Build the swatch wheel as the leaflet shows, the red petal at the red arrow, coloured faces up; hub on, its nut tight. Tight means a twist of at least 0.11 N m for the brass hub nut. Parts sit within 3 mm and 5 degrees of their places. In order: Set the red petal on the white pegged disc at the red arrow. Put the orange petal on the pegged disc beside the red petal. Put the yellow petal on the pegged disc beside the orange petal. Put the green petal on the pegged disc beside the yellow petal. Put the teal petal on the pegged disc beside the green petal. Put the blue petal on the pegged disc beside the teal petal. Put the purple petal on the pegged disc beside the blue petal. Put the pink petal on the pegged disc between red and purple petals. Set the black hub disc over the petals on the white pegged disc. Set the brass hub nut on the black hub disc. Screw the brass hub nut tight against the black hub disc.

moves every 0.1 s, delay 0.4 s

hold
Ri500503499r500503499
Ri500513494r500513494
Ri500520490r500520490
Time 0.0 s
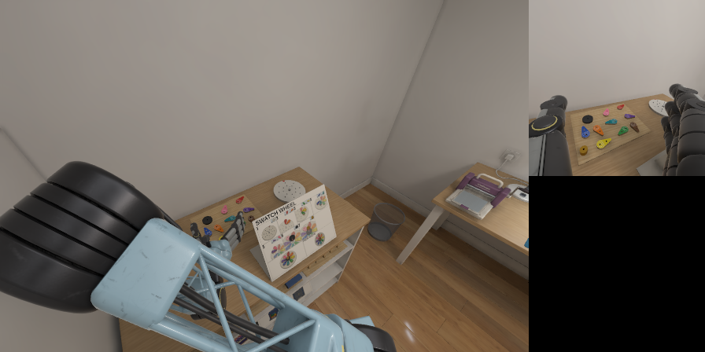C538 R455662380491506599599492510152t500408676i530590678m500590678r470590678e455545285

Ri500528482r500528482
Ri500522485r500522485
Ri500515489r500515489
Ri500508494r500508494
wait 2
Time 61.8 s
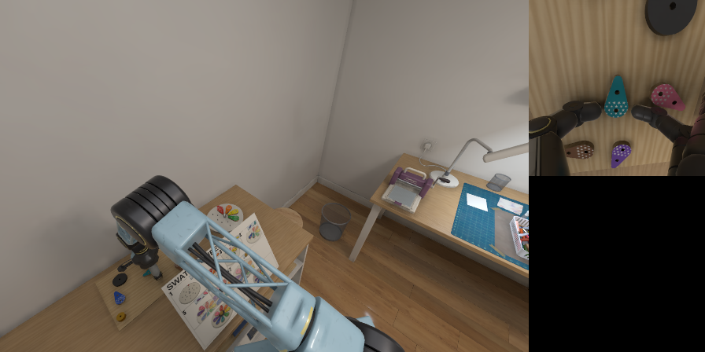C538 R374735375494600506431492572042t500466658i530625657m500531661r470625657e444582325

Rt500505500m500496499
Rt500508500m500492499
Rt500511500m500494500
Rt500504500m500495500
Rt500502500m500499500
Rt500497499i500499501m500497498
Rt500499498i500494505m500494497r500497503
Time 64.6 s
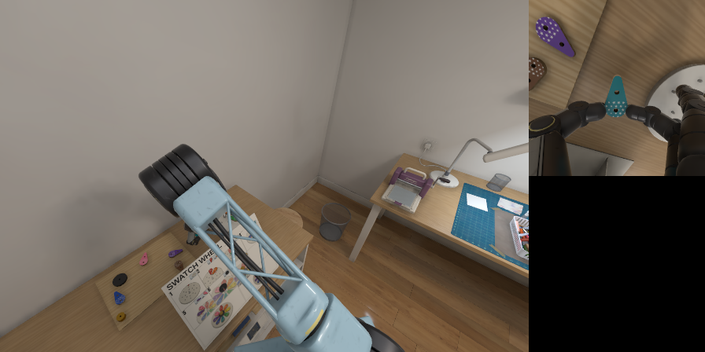C538 R423721413502600508534492594027t500472658i530598675m500523660r470601674e457569335

R535504527501522500500t500505498r500497501
R524503518501515500500
R512502510500508499500
R504501503
hold
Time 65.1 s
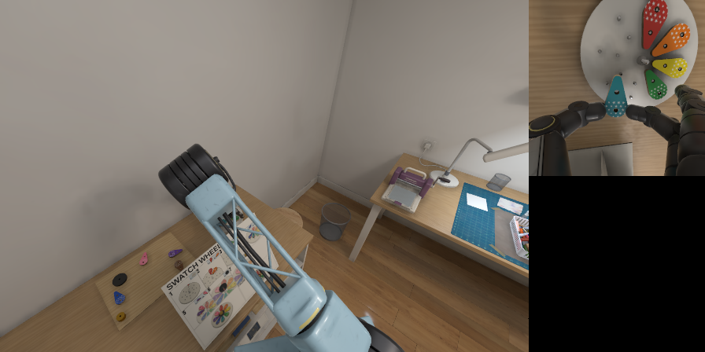C538 R448722432506600505578492562027t500472658i530598676m500523660r470597675e462574344

R501499500501500500500
R501499500
hold
R500501500
R499505500
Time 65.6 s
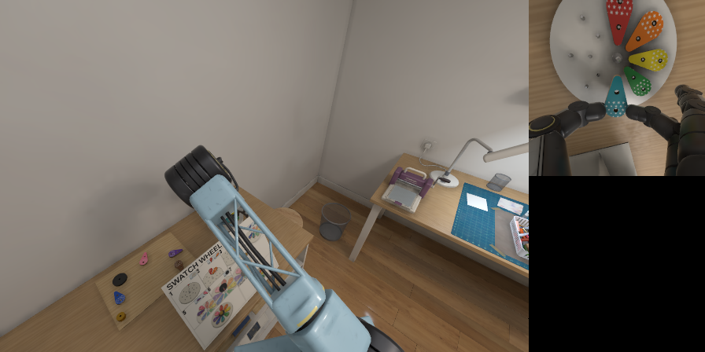C538 R453723436508600504584491554027t500472658i530598676m500523660r470596676e463577348

R499510501500501500500
R499513501
R500512500
R500510499
R500509499
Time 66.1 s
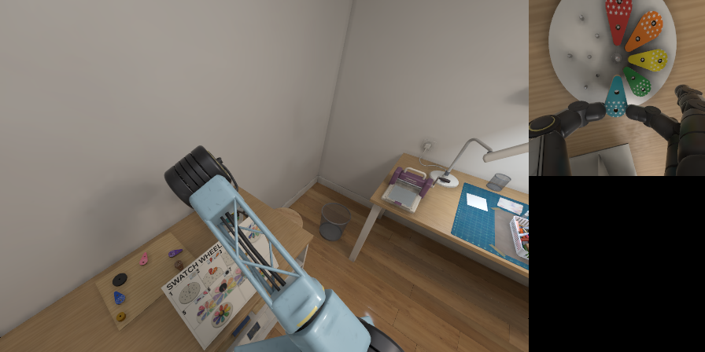C538 R452724436507600505584491553027t500472658i530598676m500523660r470596676e462578348

R499508500
R500506500
R500505500
R500505500
hold
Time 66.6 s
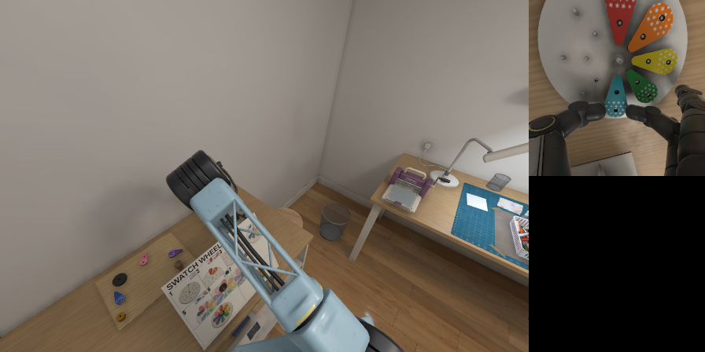C538 R452730436508600505585491553027t500472658i530598676m500523660r470596676e461582349

R500502500
hold
hold
R500501500t500503499m500493496r500499500
R500500500t500501500m500497499
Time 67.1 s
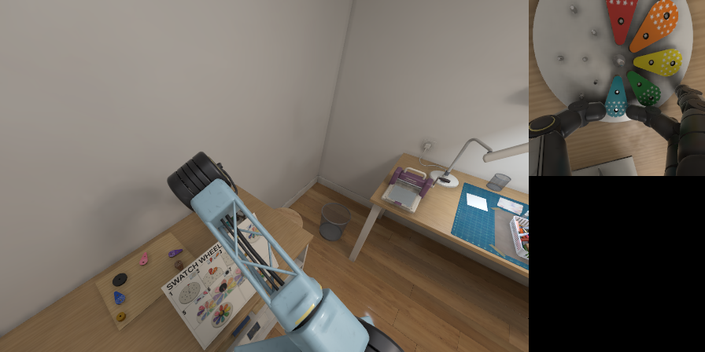C538 R452732436507600505584491553027t500473658i530598676m500523660r470596676e461583350

Rt500499500m500501500r500501500
R500499500r500501500
R500496500t500498500
R500492500t500498500m500502500
R499486499t500496500i500512493m500505500r500513493
R497481496t500494500i500519488m500508500r500518489
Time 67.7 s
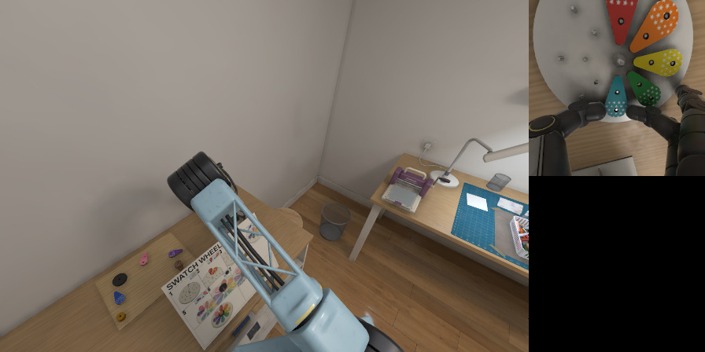C538 R452732436507600505585491553028t500473658i530598676m500523660r470595676e461583350

R489479489499499500500t500496500i500520487r500522486
R480482480499497500500i500515489r500516489
R467488469500496500500i500510492r500511492
R458493461500496500500r500506495
R453497455500496500500i500504496r500504497
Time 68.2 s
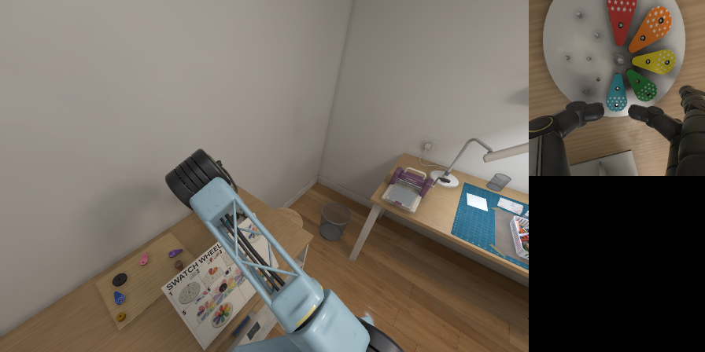C538 R452727436507600505585491553036t500469658i530607671m500528660r470605671e462579348

R451499454500495500500e476497464
R451501453500494500500
R451500453499495500500
R451500454499495500500
R451500454500495500500
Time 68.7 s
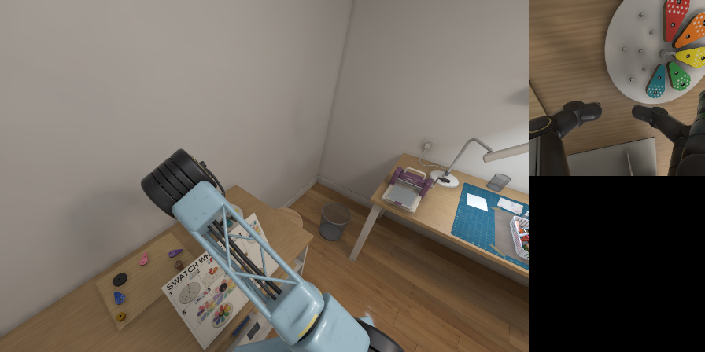C538 R433721417507600505581492558042t500466657i530623658m500532661r470624658e453573331

R451500453500495500500
R451499453500495500500
R452500454500495500500
R451500454500495500500
R451500454500495500500
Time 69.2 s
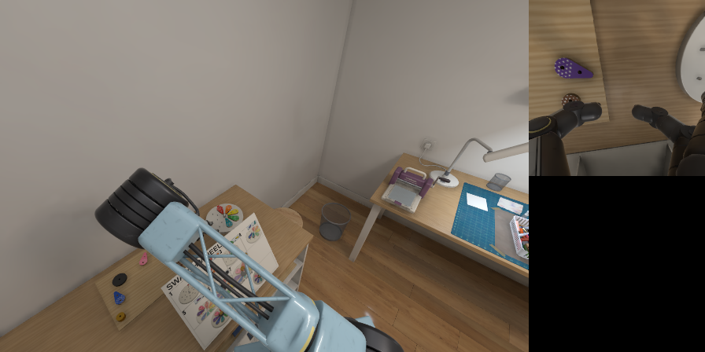C538 R410721396506600506576492565043t500466658i530624657m500532661r470624657e445573317

R451499454499494500500
R451500454499494500500e486513469
R451500454500495501500
R452500454500495501500
R455500457500495500500
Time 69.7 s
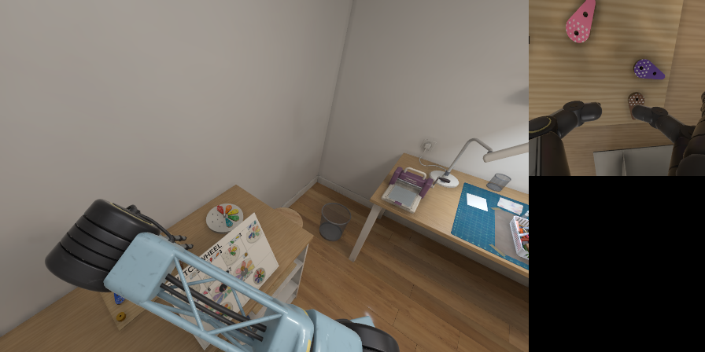C538 R385721372506600507570491571043t500466658i530624657m500532661r470624657e437576300

R463503465500496500500
R472507473500497501500
R484512484
R493514494
R498513499
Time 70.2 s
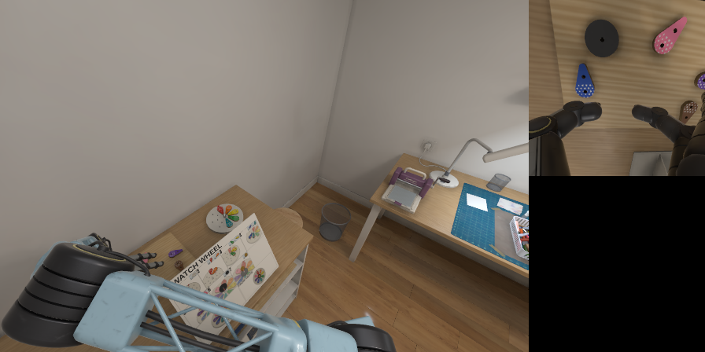C538 R361721349506600507563491577043t500466658i530624657m500532661r470624657e430584286

R500508500
R501504500
hold
hold
hold
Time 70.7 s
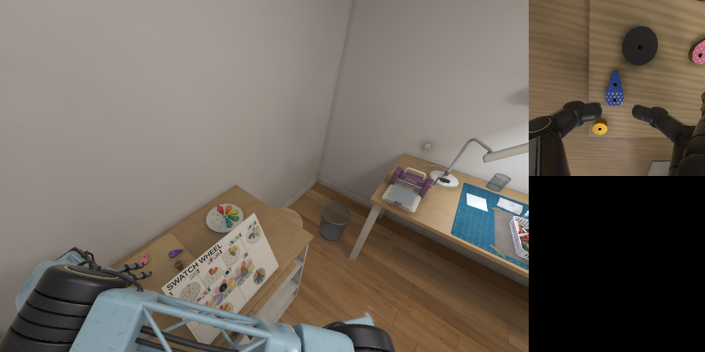C538 R353727341505600507561491579043t500466658i530624657m500532661r470624657e427591283

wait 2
R500505500
R500510500500499499500
R500515500
R499514501
R500511500
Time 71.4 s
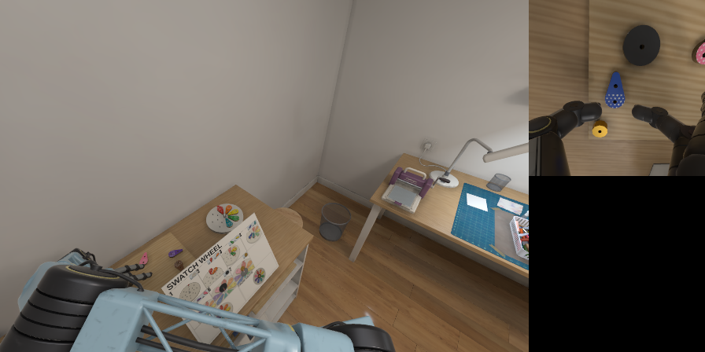C538 R353728341505600507561491579043t500466658i530624657m500532661r470624657e427592283

R500507500
R500503500
hold
hold
hold
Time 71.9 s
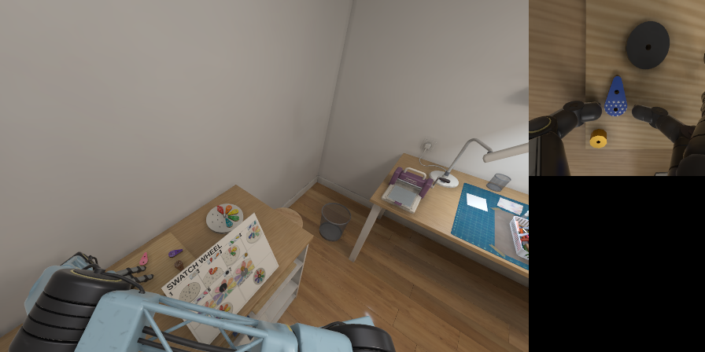C538 R353734341506600507560491580043t500466658i530624657m500532661r470624657e426597284

Rt500503500m500498499
Rt500506500m500494499
Rt500509501m500491500
Rt500504500m500490500
Rt500503500m500495500
Rt500497500m500499500
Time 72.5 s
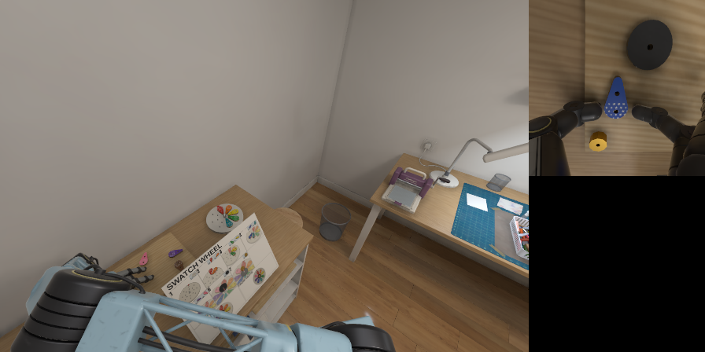C538 R353735341506600507560491580041t500467657i530624657m500531660r470624657e425597284

Rt500500499i500498502m500498498r500498501
Ri500496504m500496498r500495504
Rt500503499i500495505m500494498r500493506
R500497500t500503499i500492506r500492506
R501492500t500504499i500492506m500494498r500492506
R502485501t500505498i500492506m500493497r500492506
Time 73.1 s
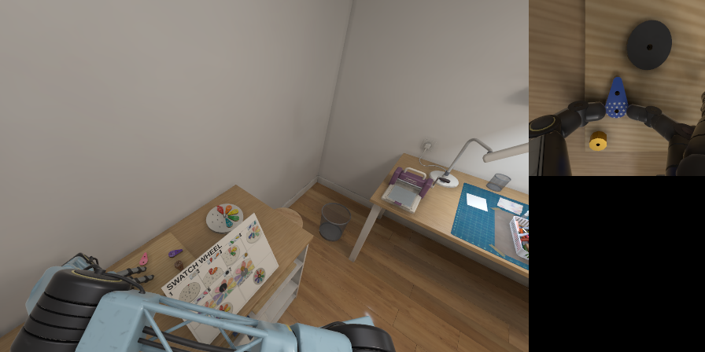C538 R353735341506600507560491580029t500472658i530624657m500524660r470624658e425597284

R504478504500501500500i500492505m500492497r500492505
R511475511500504500500t500506498i500492505r500492505
R519475520500508500500i500492505r500492505
R531481532499512500500i500492505r500492505
R538487541499514500500t500505498i500492505r500492505e509484517
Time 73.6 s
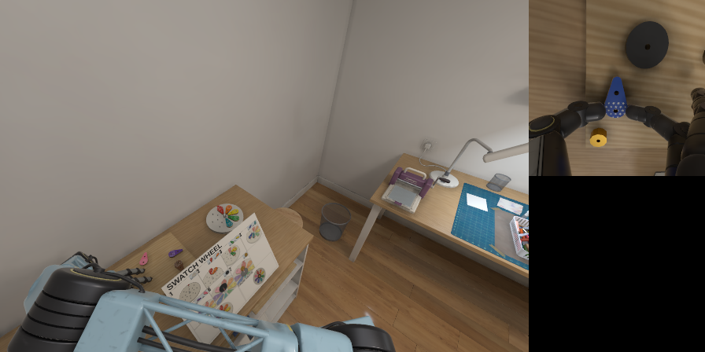C538 R353731342506600507560491580027t500472658i530613666m500523660r470612667e427593284

R544494546500516500500i500491504m500491496r500494503e509487520
R544498547500517500500e508492523
R545499548500517499500e508495527
R546500549500517499500i500498501r500498501
R546500548500517499500
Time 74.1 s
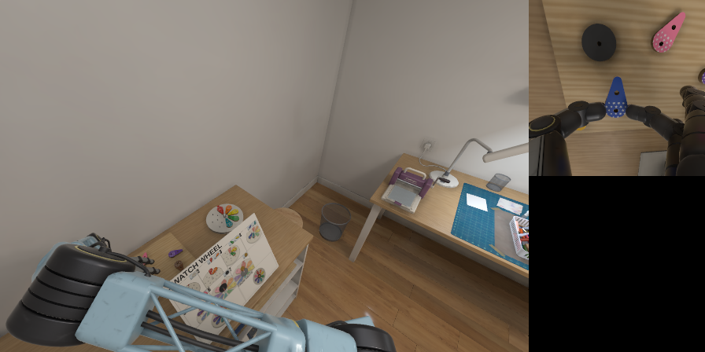C538 R366721356506600505573492568027t500472658i530601673m500523660r470600674e431583290

R546500547500517500500
R545500547500517500500
R545500548500517500500
R546499548500517499500
R546500548501516499500
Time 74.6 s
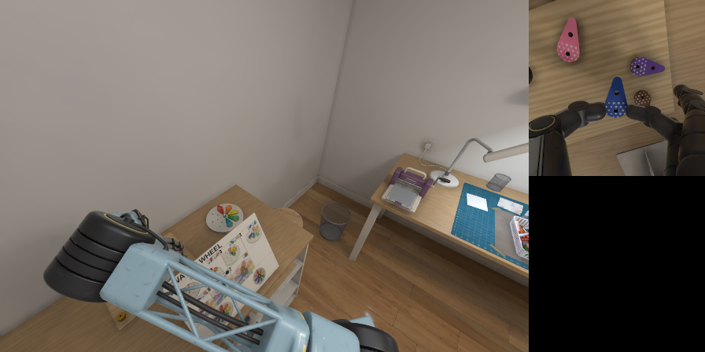C538 R389721380508600503590492543027t500472658i530595676m500523660r470596676e436580305

R545500548501516500500
R545500548500517500500e513508532
R546500549500517500500e513511533
R545501547500517500500e514512533
R542502543501515500500
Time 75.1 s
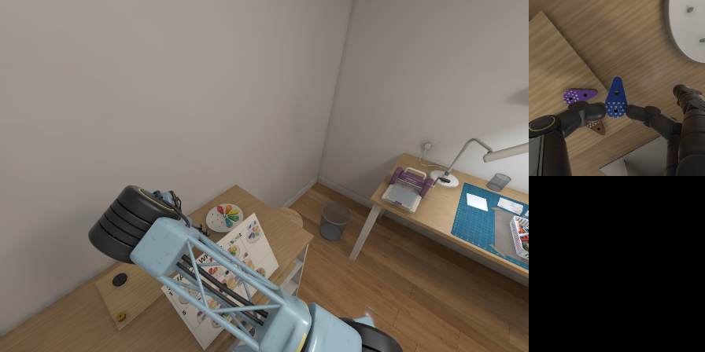C538 R410721402509600501598491517027t500472658i530595676m500523660r470596676e441581318

R535503537501513500500
R525504526500509500500
R516503517500506500500
R508501508
hold
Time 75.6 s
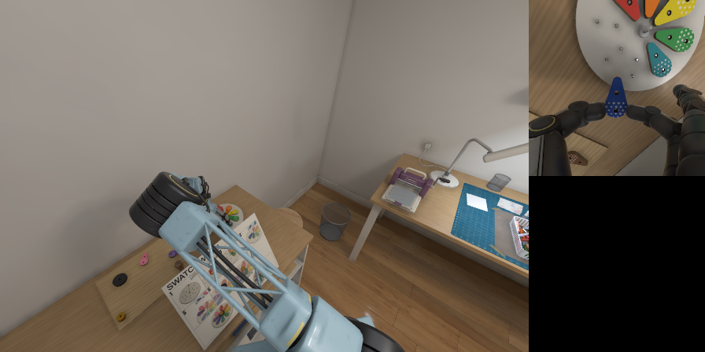C538 R434722428508600499599491486027t500472658i530595676m500523660r470596676e449587337

hold
hold
hold
R500504499500501500500
R499510499
